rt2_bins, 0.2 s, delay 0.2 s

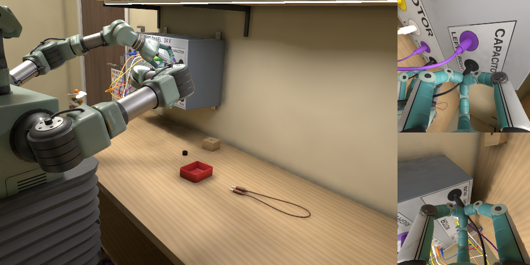R 718 40 222, 88 14 -46, -45 60 -66, 0, tips 0 -6 131, 8 4 133, -9 3 133. L 728 53 361, 76 -43 -48, 60 19 77, 1, tips 0 6 130, 9 -4 133, -9 -4 133. Base. Camera -334 -864 533, 77 56 -31, 60 -80 5

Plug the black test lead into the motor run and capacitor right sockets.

0 132 127 128 128 128 128 255 128 128 128 128 128 128 128 128 128 133 127 128 128 128 128 255 128 128 128 128 128 128 128 128 128 128 128 128
